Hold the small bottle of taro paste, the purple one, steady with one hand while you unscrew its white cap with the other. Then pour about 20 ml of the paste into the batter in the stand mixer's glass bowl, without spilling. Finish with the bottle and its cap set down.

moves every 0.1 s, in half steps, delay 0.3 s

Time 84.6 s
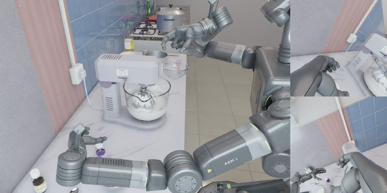C532 R524564440448552432420497559059t515510624i524584625m506584625r490540566l479539560e570589519 L450630395550542576584500445070t515496625i521411626m504411625r488410622l472408608e522624347

R504498501472530464500e510430503 L510568510t500497500i500503500m500505500r500505500l500504500
R504496501468532459500e518422503 L507560510i500503500m500505500r500505500l500504500
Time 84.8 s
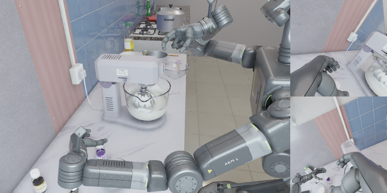C532 R524564441449552432421503562059t515510624i524584625m506584625r490540566l479539560e570586520 L451634396550542576584500445067t515495625i521412626m504413625r488412622l473413609e523625348

R503496502467532458500e525420504 L507550508t500497500i500503500m500505500r500505500l500504500
R503498502468532456500e528428503 L508538506t500497500i500504500m500505500r500505500l500504500
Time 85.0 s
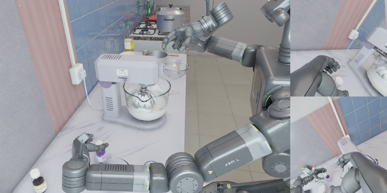C532 R524565440448552432430520568059t515510624i524584625m506584625r490540566l479539560e571577520 L452643397550542576584500445062t515493625i521414626m504417625r488416622l473417609e525628349

R503498502468532456500e518444496 L505522504t500497500m500505500r500505500l500504500
R503496502467534458500e512456491 L503512502t500496500i500504500m500505500r500505500l500504500
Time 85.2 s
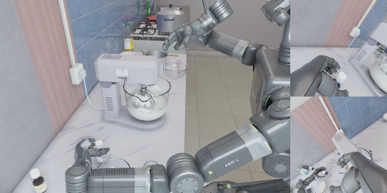C532 R524565440448552432439533572059t515510624i524584625m506584625r490540566l479539560e572572520 L452648398550542576584500445059t515492625i521416626m504419625r488419622l472419609e525628349

R502496501467534458500e507466490 Lt500496500i500505500m500505500r500505500l500504500
R503498500468532459500 Lt500496500i500506500m500505500r500505500l500504500
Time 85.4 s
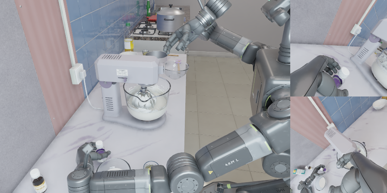C532 R524565440448552432453549573059t515510624i523584625m506584625r490540566l479539560e575565520 L453652398550542576584500445055t515490625i521418626m504422625r488421622l472422609e525629350

R503500500468532459500 Lt500495500i500506500m500505500r500505500l500504500
R502498501468532456500 Lt500495500i500507500m500505500r500505500l500505500
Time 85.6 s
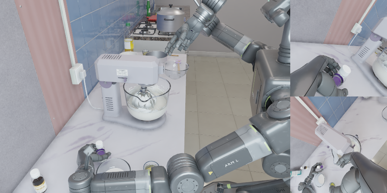C532 R524564441448552432471564571059t515510624i523584625m506584625r490540566l479539560e576560519 L453654398550542576584500445051t515488625i521420626m504425625r488425622l472424609e525629350

R503498502468532456500 Lt500494500i500507500m500505500r500505500l500505500
R503498502467532458500 Lt500494500i500507500m500505500r500505500l500505500
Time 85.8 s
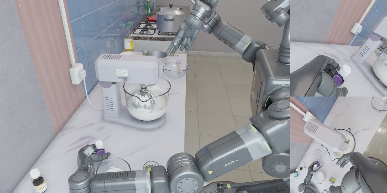C532 R524564441448552432489575566059t515510624i523584625m506584625r490540566l479539560e576558518 L453654398550542576584500445045t515486625i521424626m504428625r488428622l472426609e525629350

R504498501467532458500 Lt500494500i500507500m500505500r500505500l500505500
R502498501468532459500 Lt500499500i500507500m500501500r500505500l500506500
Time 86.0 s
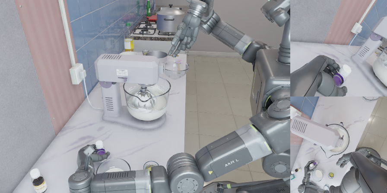C532 R524564441448552432513583554059t515510624i523584625m506584625r490540566l479539560e574558516 L453654398550542576584500445037t515482625i521429626m504432625r488432622l472430609e525629350

R502498501470530463500 Li500507499r500500499l500506500
R502498501472526467500 Lt499499499i500508499r500499500l500506500
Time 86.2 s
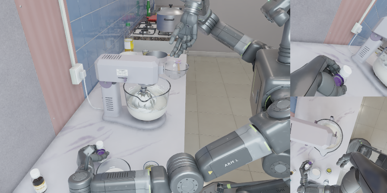C532 R524564441448553432527585545059t515510624i523584625m506584625r490540566l479539560e574559516 L452654398550542576584500445032t515480625i521432626m504434626r488434622l472432609e525629350

R504498501478522473500 Lt500489498i500504499m500503499r500501500
R503498502484516481500 Lt501474494i500510497m500506498r500502500
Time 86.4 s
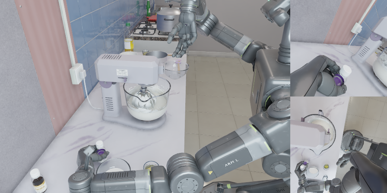C532 R524564441449553432544584532059t515510624i523584625m506584625r490540566l479539560e573560516 L453654398550542576584500445029t516480625i521436626m504435626r488436622l472436609e525629350

R503498502493508490500 Lt503462487i499516493m500509496r500505499
Lt504460485i499520492m500511496r500506498
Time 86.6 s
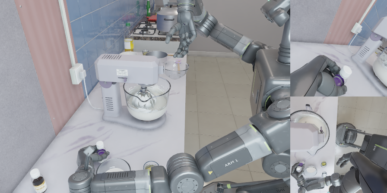C532 R524564440448552432559579516059t515510624i523584625m506584625r490540566l479539560e572562516 L453654398550542576584500445029t515481625i521440626m504435626r488435622l472440609e525629350

Lm500512495r501507498
R503498500 Lt502466488i499518493m501511496
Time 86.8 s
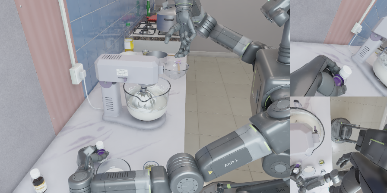C532 R524564441448552432564576509059t515510624i523584625m506584625r490540566l479539560e572563516 L453654398550542576584500445025t516478625i521439626m504436625r487435622l472442609e525629350

Lt500474492i498514495m501509497r501505498
Lt499473492
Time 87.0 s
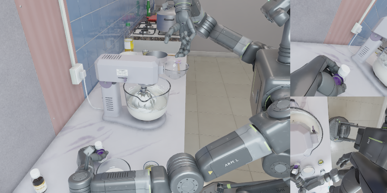C532 R524564441448553432565575509059t515510624i523584625m506584625r490540566l479539560e572563516 L453654398550542576584500445023t517476624i521440625m504436625r487436622l472442609e525629350

hold
Lr500504499
